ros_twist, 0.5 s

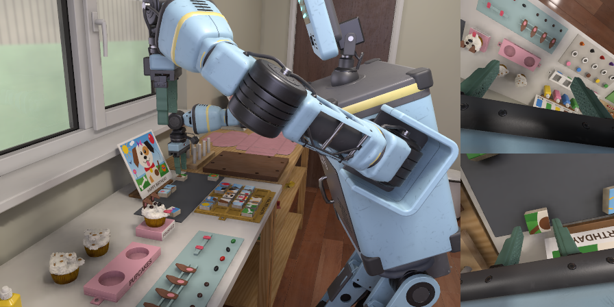R 580 -533 47, -7 1 -100, 30 95 -1, 46. L 504 202 437, 0 0 -100, 0 100 0, 110. Base. Camera 365 1017 605, 1 -95 -30, -100 -1 2

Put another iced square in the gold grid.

right_twist: {linear: {x: -0.002, y: 0.000, z: -0.053}, angular: {x: 0.00, y: -0.01, z: -0.02}}
right_gripper: {position: 0.040}
left_twist: {linear: {x: 0.000, y: 0.000, z: 0.000}, angular: {x: 0.00, y: 0.00, z: 0.00}}
left_gripper: {position: 0.110}
cmd_vel: {linear: {x: 0.000, y: 0.000}, angular: {z: 0.000}}
